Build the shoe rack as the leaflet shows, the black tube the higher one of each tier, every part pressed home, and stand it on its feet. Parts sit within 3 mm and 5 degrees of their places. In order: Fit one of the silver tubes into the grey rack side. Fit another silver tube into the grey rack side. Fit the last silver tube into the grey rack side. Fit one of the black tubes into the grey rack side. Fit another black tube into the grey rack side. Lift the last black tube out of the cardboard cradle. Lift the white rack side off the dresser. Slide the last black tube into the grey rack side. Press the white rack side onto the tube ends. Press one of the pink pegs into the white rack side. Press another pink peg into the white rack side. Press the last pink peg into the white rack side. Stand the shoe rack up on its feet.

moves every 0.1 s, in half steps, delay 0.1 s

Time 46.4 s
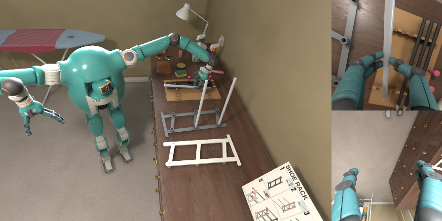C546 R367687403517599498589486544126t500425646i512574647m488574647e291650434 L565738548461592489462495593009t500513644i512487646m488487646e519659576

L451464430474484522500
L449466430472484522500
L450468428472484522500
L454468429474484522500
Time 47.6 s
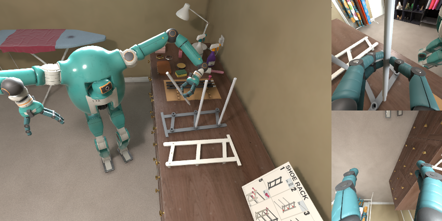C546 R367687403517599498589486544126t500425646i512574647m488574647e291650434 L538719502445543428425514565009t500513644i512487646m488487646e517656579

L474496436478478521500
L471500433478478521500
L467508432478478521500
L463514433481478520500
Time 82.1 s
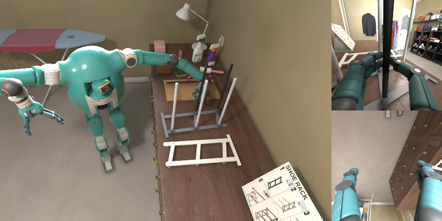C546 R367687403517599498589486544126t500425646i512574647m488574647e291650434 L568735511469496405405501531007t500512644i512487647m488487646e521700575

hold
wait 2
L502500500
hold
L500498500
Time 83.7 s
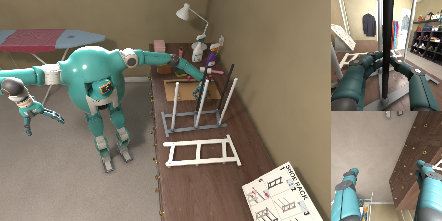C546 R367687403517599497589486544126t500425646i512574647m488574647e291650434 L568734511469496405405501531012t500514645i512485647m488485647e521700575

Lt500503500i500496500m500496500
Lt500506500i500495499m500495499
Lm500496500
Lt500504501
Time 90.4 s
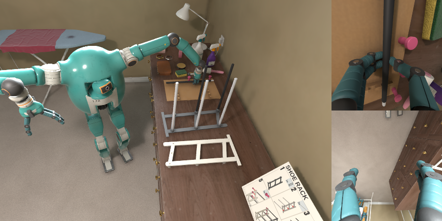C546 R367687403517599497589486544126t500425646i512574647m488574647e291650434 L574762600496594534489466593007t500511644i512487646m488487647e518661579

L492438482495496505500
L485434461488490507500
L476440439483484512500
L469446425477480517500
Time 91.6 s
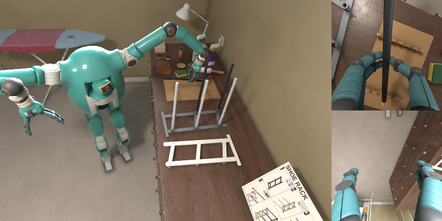C546 R367687403517599498589486544126t500425646i512574647m488574647e291650434 L553733561463592483457499590007t500511644i512487646m488487646e512640569

L459482455477476517500
L461484456478476515500
L460484453475478517500
L459480449475480519500
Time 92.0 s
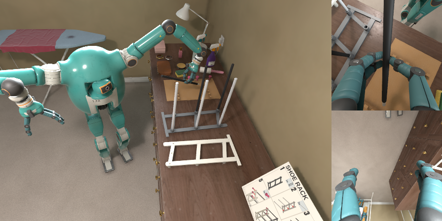C546 R367687403517599498589486544126t500425646i512574647m488574647e291650434 L544729551457582461441507580007t500512644i512487646m488487646e509637570

L460476443475482519500
L460472437475482519500
L459470432474484521500
L462466429472486520500
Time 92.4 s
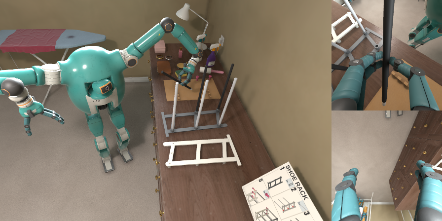C546 R367687403517599498589486544126t500425646i512574647m488574647e291650434 L535722537453566441429512570007t500512644i512487646m488487646e507634571

L465466426472488520500
L469468426472486520500
L471474431474486521500t500466478i500532481
L476482439474484521500
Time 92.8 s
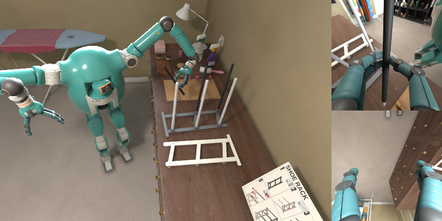C546 R367687403517599498589486544126t500425646i512574647m488574647e291650434 L527715520451545425421513560007t500512644i512487646m488487646e506634572

L484490449474482521500
L490498456476480521500
L494506464477480519500
L497512470479478518500
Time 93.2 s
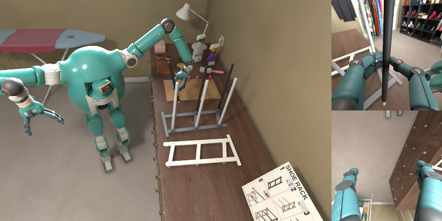C546 R367687403517599498589486544126t500425646i512574647m488574647e291650434 L525713510457523413412510546007t500512644i512487646m488487646e509639575

L501516478481478518500
L503518480482480516500
L504516484484482515500
L501512488487484511500
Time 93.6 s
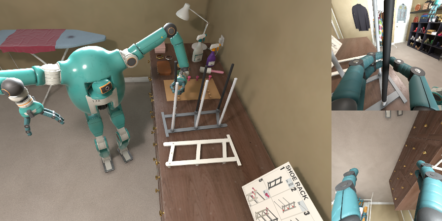C546 R367687403517599498589486544126t500425646i512574647m488574647e291650434 L526717505469506405405503531007t500512644i512487646m488487646e513647577

L500510490492488508500
L501506494495494505500
L500502498
hold
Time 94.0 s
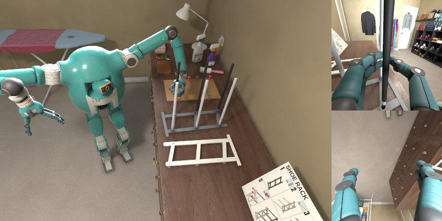C546 R367687403517599498589486544126t500425646i512574647m488574647e291650434 L526718504475500403403500525007t500512644i512487646m488487646e515650578

hold
L500502500
L501506502498500501500
L503510505
L502510507498500500500
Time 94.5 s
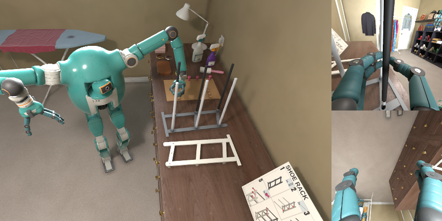C546 R367687403517599498589486544126t500425646i512574647m488574647e291650434 L526719504475499403403500525007t500512644i512487646m488487646e515652578

L501510504
L500512500
L500512500t500467479i500532480m500533480
L500510500
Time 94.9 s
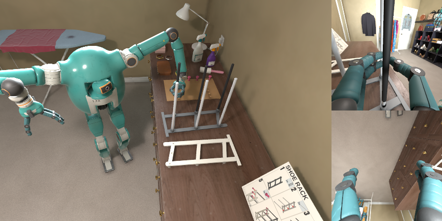C546 R367687403517599498589486544126t500425646i512574647m488574647e291650434 L526721505475498403403500525007t500512644i512487646m488487646e516654578

L500510500
L500512500
L500512500
L500512500
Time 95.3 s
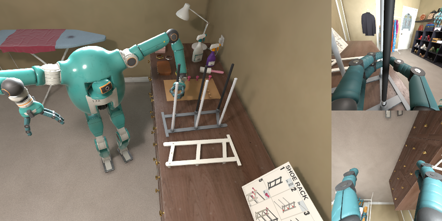C546 R367687403517599498589486544126t500425646i512574647m488574647e291650434 L526724505475499403403500525007t500512644i512487646m488487646e517656579

L500510500
L500510500
L500510500
L500512500
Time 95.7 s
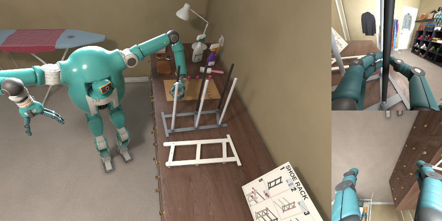C546 R367687403517599498589486544126t500425646i512574647m488574647e291650434 L526726505475499403403500525007t500512644i512487646m488487646e518658579

L500512500
L500510500
L502510500
L502512500
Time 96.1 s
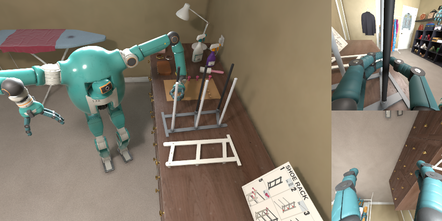C546 R367687403517599497589486544126t500425646i512574647m488574647e291649434 L527728505474498403403501526007t500512644i512487646m488487646e518661579

L502516500
L501520502
L503524503
L502502500500500500500t500465475i500530483m500531482
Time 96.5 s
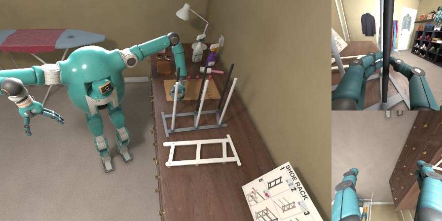C546 R367687403517599498589486544126t500425646i512574647m488574647e291649434 L526729504474497403403501526007t500512644i512487646m488488646e519662579

L501500502502498500500
hold
L501500502502500500500
hold
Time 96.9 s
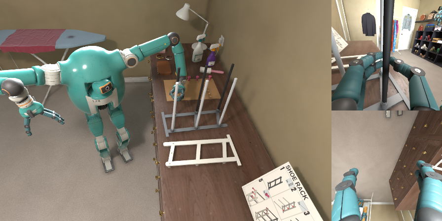C546 R367687403517599498589486544126t500425646i512574647m488574647e291650434 L526728504475498403403501525007t500512644i512487646m488487646e519661579

hold
L501500502
L500498502
hold
L500496500
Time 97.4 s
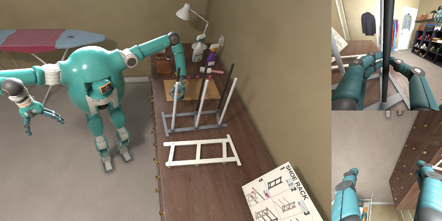C546 R367687403517599498589486544126t500425646i512574647m488574647e291650434 L526728505475498403403500525007t500511644i512487646m488487646e518661579

hold
L500496500500500500500
hold
hold
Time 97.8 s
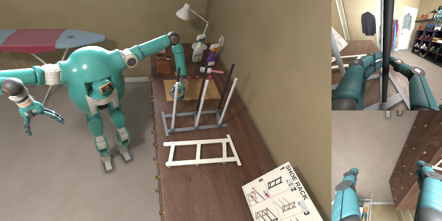C546 R367687403517599497589486544126t500425646i512574647m488574647e291650434 L527728505475498403403500525007t500511644i512487646m488487646e518660579

R484512506501496502500 Lt500472483i500524488m500525487
R466522514501492502500 L499500504t500490496i500509497m500509497
R448530518503490503500 L503500521t500501500i500499500m500499500
R436538519505490503500 L507498541500498500500t500502500i500498500m500498500
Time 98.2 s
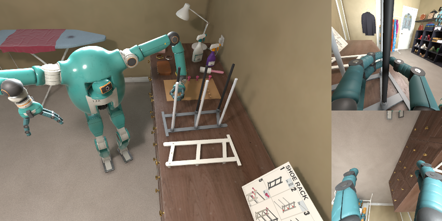C546 R363690405516599499587487548126t500425646i512574647m488574647e286651438 L527728505475498403403500525009t500512644i512486647m488486647e518660579

R422544514507492504500 L494494552502494499500t500503500i500498500m500498500
R413548512509492504500 L476490556506490499500t500504500i500497500m500497500
R411552511512494503500 L457486551508490500500t500512501i500488500m500488500
R411554511511494505500 L450484545507492498500t500512501m500488499
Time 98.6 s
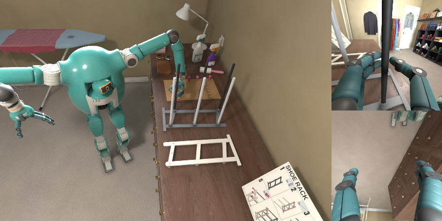C546 R345700409513599506584486552126t500425646i512574647m488574647e276653451 L524727517480501402402500520017t500516644i512482647m488482647e516653579

R414556514507496506500 L456484537505494497500i500489499m500489499
R415556518505496505500 L469484527504496499500i500493499m500493499
R415550520505496503500 L484488515t500502500i500498499
R414542516505496503500e479502553 Li500501500m500499499
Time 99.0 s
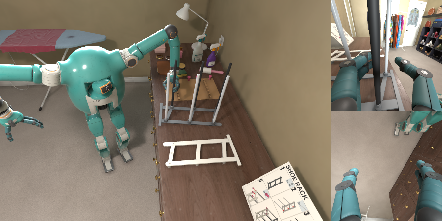C546 R327712412510599512583485554126t500425646i512574647m488574647e270653463 L516723524485505401401501515041t500527645i512469646m488469646e513646577

R421532514506496501500e483506545 Li500503500m500503500
R434524511504496499500 Li500504500m500504500
R449518508 Li500504500m500505500
R461512507502498500500 Li500504500m500505500
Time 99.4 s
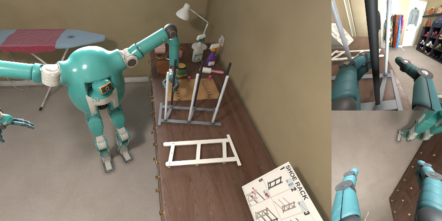C546 R310719415510598516581483556126t500425646i512574647m488574647e268653472 L516723524484505401401501516040t500528645i512471646m488470646e513647577

R479506503 Lm500505500
Li500503500
Lm500504500
hold
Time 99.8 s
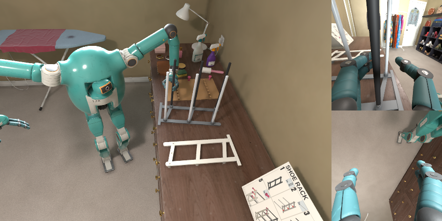C546 R307720416510598516581482556126t500425646i512574647m488574647e268653473 L516723524484505401401501516037t500528645i512473647m488473647e513647577

hold
B500499503
B501498507
B502496513
Li500499500 B502494518
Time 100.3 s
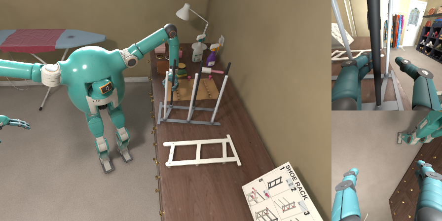C546 R308720414510598516580483558126t500425646i512574647m488574647e268653470 L516723525485505401401501515036t500528645i512474647m488474647e512647579

B503492524
B504491529
Lm500501499 B504489534
B505488538
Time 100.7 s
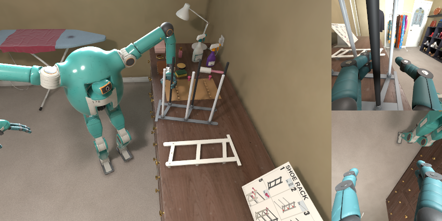C546 R314720405508598517575483564126t500425646i512574647m488574647e271653456 L513723532493505400400501507037t500528645i512473647m488474647e504647586

Lm500500499 B506486543
B506485547
B507484552
Lm500501500 B508482557
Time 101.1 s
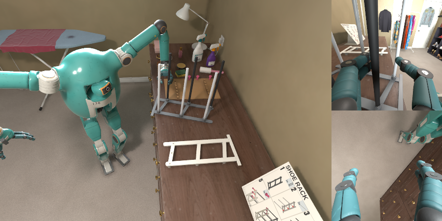C546 R327720391506598518566483573126t500425646i512574647m488574647e277653435 L507723543507505400400501493038t500528645i512473647m488473646e490647596

B508481561
B509480564
B509479567
B510478571
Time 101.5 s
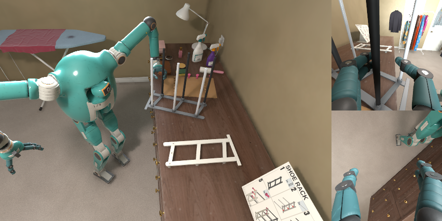C546 R348720374502598519551483584126t500425646i512574647m488574647e292653407 L496723557525505403403501475038t500528645i512473647m488472647e469647606

Lm500501500 B510477573
B511476576
B511475579
Lm500499500 B512475581
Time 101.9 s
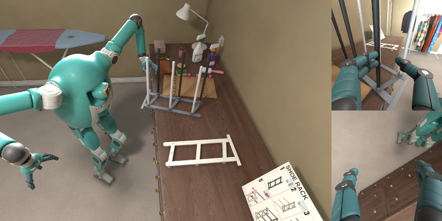C546 R377720360498598519531483594126t500425646i512574647m488574647e315653378 L479723572546505412411501454037t500528645i512473647m488474646e442647613

B512475582
B512474583
B512473584
B512473585
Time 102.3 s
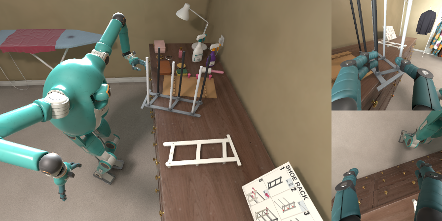C546 R412720351493598518506483598126t500425646i512574647m488574647e348653354 L458723582567505426426501433038t500528645i512473647m488473646e411647613

B512474586
B513474587
B513473586
B512473585
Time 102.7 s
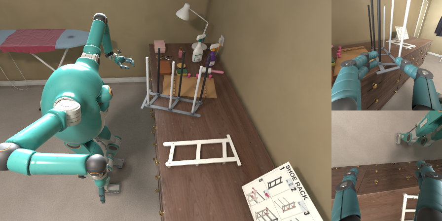C546 R450720353489598516480483596126t500425646i512574647m488574647e387653338 L434723588584505446446501416038t500528645i512473647m488473646e381647605

B512474583
B512475582
B511475580
B511475579
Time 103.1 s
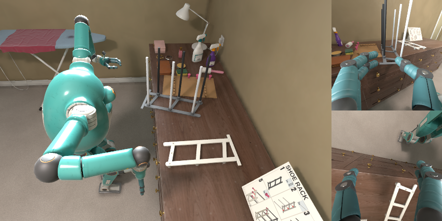C546 R485720363485598512457482588126t500425646i512574647m488574647e427653333 L410723586595505469469501405038t500528645i512473647m488473646e354647590

B511476577
B511477574
B510478571
B510479569
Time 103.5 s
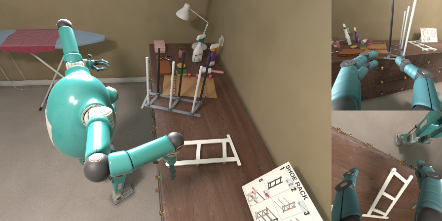C546 R516720382483598508435482574126t500425646i512574647m488574647e464653337 L387723579600505495494501400038t500528645i512473647m488473646e334647571

B509480565
B508481561
B507482557
B507483553
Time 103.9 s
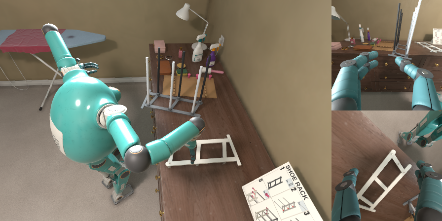C546 R534720399481598505424482562126t500425646i512574647m488574647e492653347 L373723571599505511511501401038t500528645i512473647m488473646e321647552

B507484549
B506486544
B505487540
B504489535
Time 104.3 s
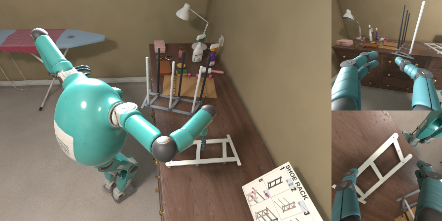C546 R546720415481598502416482551126t500425646i512574647m488574647e512653358 L363723563597505526526501403038t500528645i512473647m488473646e314647537

B504491530
B503492525
B503493520
B502495515
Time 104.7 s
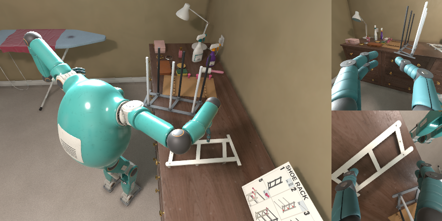C546 R553720426481598501412483543126t500425646i512574647m488574647e522653365 L357723557594505534534501406038t500528645i512473647m488473646e311647528

B501497509
hold
hold
hold
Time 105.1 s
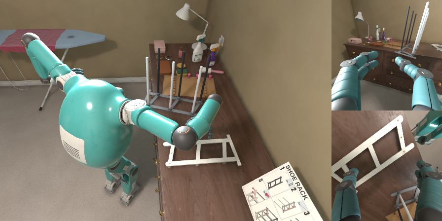C546 R554720429481598500411483541126t500425646i512574647m488574647e524653366 L355723555593505536536501407038t500528645i512473647m488473646e311647526

hold
L500500500
hold
hold
R504516499499496498500t500507500i500493500m500493500
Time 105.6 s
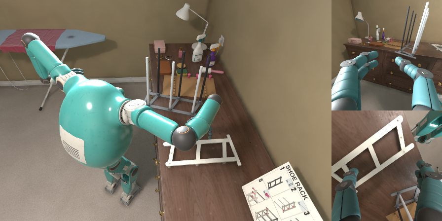C546 R554720429481598500411483541126t500425646i512574647m488574647e524653366 L355723555593505536536501407038t500528645i512473647m488473646e311647526

R511534498497490495500t500512500i500488500m500488500
R517550498496486493500t500511500i500489500m500489500
R521558497494482490500t500509499i500490499m500490499
R522566495495480488500t500507500i500489500m500489500
